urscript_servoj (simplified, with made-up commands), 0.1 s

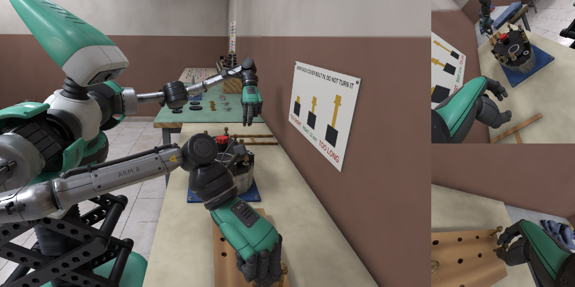R joints 144 80 -119 109 61 -79 69, 567 -444 66, 3 -3 -100, 76 -64 5, 6, tips 15 36 124, 24 57 125, 7 58 125, -10 40 66, -22 39 59. L joints 105 32 -53 49 100 -103 -67, 647 225 119, -1 2 -100, 0 100 2, 30, tips 15 -24 124, 24 -69 125, 6 -69 125, -10 -40 66, -21 -39 60. Torso joints 115. Base. Camera 485 -762 429, 4 92 -38, 100 -4 1
right: servoj([2.5138, 1.4000, -2.0782, 1.8953, 1.0574, -1.3853, 1.2091])
right: rq_move(238)
right: set_thumb([0.015, 0.036, 0.124])
right: set_index([0.024, 0.057, 0.125])
right: set_middle([0.007, 0.058, 0.125])
right: set_ring([-0.010, 0.040, 0.066])
right: set_little([-0.022, 0.039, 0.059])
left: servoj([1.8253, 0.5622, -0.9337, 0.8609, 1.7473, -1.8046, -1.1774])
left: rq_move(176)
left: set_thumb([0.015, -0.024, 0.124])
left: set_index([0.024, -0.069, 0.125])
left: set_middle([0.006, -0.069, 0.125])
left: set_ring([-0.010, -0.040, 0.066])
left: set_little([-0.021, -0.039, 0.060])
set_torso([0.115])
set_base([0.000, 0.000, 0.0000])

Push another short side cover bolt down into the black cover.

right: servoj([2.5213, 1.3964, -2.0698, 1.8906, 1.0667, -1.3966, 1.2002])
right: rq_move(237)
right: set_ring([-0.010, 0.039, 0.066])
right: set_little([-0.021, 0.039, 0.060])
left: set_thumb([0.015, -0.025, 0.124])
left: set_ring([-0.010, -0.041, 0.066])
left: set_little([-0.021, -0.039, 0.059])
set_base([0.000, 0.000, 0.0002])
